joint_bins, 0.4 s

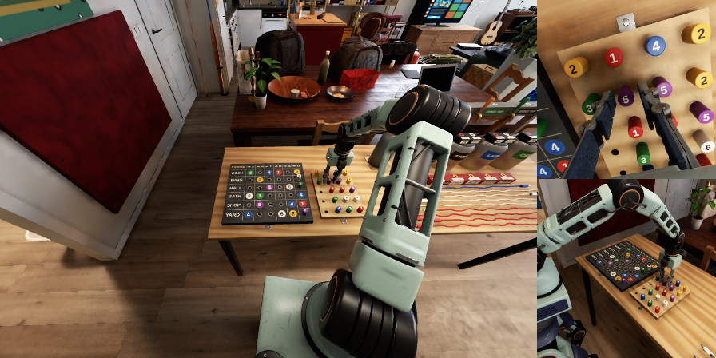R joints 21 56 19 82 -23 46 -3, 601 -91 852, 0 0 -100, 15 -99 0, 36. Torso joints 403. Base. Camera -3 144 1535, 64 8 -77, 12 -99 0

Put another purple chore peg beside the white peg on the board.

128 129 128 128 128 128 128 22 128 128 128 128
